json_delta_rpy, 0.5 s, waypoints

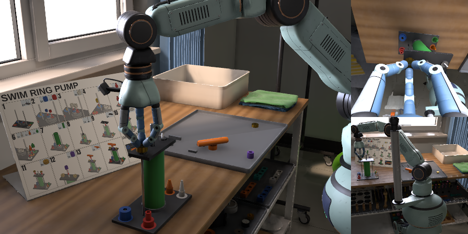R 468 347 210, -1 -3 -100, -56 -83 3, 9, tips 0 -13 146, 11 8 147, -10 5 146. Base. Camera 119 1156 565, 30 -90 -32, -95 -31 0

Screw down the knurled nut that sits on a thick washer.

{"arm": {"position": {"x": 0.4, "y": 0.6, "z": 4.0}, "rotation": {"roll": 0.6, "pitch": 0.6, "yaw": 37.9}, "grip": 0.07, "thumb": {"thumb_x": 0.0, "thumb_y": -0.1, "thumb_z": 0.0}, "index": {"index_x": 0.6, "index_y": -1.2, "index_z": -0.3}, "middle": {"middle_x": -1.0, "middle_y": 0.5, "middle_z": 0.4}}, "base": {"forward": 0.1, "left": 0.0, "turn_left": 0.0}}
